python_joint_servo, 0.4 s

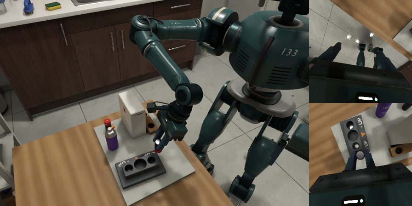R joints 101 29 -107 106 -107 83 -73, 496 -129 113, 36 -21 -91, -47 -88 1, 25. L joints 116 52 -98 106 109 -98 54, 425 231 250, 0 0 -100, 0 -100 0, 110. Torso joints 346. Base. Camera 834 153 705, -54 -49 -68, -67 74 1
right.servo_j([1.771, 0.509, -1.870, 1.854, -1.869, 1.457, -1.270])
right.gripper.move(0.025)
left.servo_j([2.028, 0.905, -1.707, 1.850, 1.903, -1.708, 0.951])
left.gripper.move(0.110)
torso.move(0.346)
base.move(0.000, 0.000, 0.000)

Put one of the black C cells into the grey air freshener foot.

right.servo_j([1.738, 0.454, -1.865, 1.481, -1.838, 1.355, -1.571])
right.gripper.move(0.013)
left.servo_j([2.027, 0.906, -1.708, 1.851, 1.902, -1.707, 0.951])
